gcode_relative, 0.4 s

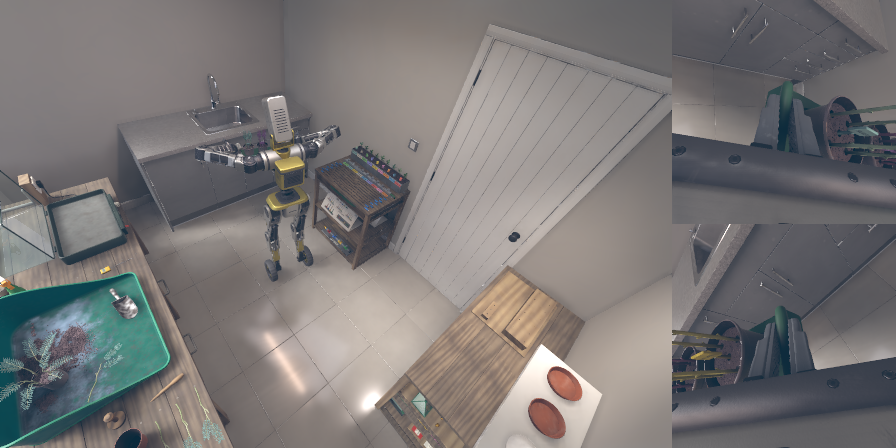R 486 -219 184, 81 19 -56, -15 -85 -50, 11. L 551 154 183, 70 -45 -56, -15 -85 50, 11. Base. Camera -1431 629 1475, 54 -43 -73, -52 -85 11

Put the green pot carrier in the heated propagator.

T1 G91 G1 X-0.2 Y0.7 Z-0.4 A0.0 B-0.1 C0.2 S0.0
T2 G91 G1 X-0.3 Y0.4 Z0.1 A0.0 B0.0 C0.0 S0.0
M100 (base) 116.3 13.4 13.3
